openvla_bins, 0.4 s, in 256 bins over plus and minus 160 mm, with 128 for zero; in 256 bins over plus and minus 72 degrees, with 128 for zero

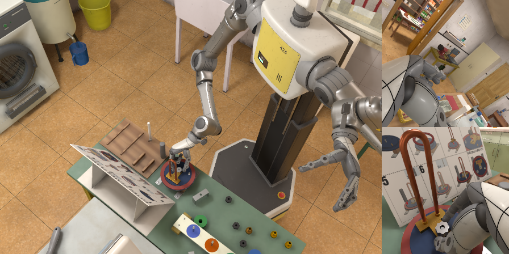R -53 188 1665, -3 94 33, -100 -3 -1, 16, tips 15 28 134, 17 73 135, 6 47 80, -11 44 71. L 324 147 929, -81 57 -14, -57 -72 40, 104, tips 9 10 133, 25 -112 135, 6 -113 135, -11 -113 131. Base. Camera 2363, 3 -55 -83

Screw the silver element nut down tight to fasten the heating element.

128 129 128 128 128 128 25 128 129 128 128 124 127 128 128 128 128 128 128 127 127 128 128 128 128 255 128 128 128 128 128 128 128 128 128 128 128 128 128 128 128
